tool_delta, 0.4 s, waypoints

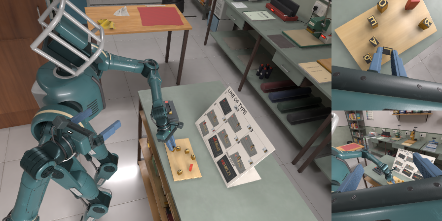R -138 559 508, 57 7 82, 81 -22 -55, 110. L 128 1026 774, 38 90 -22, -51 0 -86, 20. Base. Camera 1083, 7 71 71, 100 -9 0

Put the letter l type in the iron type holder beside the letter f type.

R500500500 L488449451491500518480 B500500500
